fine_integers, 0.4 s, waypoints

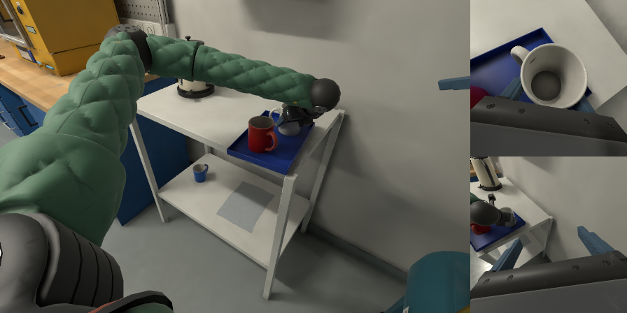R 796 -62 294, 62 64 -46, 78 -54 31, 110. L 815 306 44, 42 51 -75, 77 -64 0, 78. Camera 133 51 454, 63 46 -63, 59 -81 -1
79560,-6180,29399,-20971,-13756,-14882,11000,81529,30644,4363,-24273,-11427,-9234,7769

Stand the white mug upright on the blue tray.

79558,-6181,29401,-20961,-13754,-14898,11000,81479,30590,4383,-24279,-11428,-9221,10517
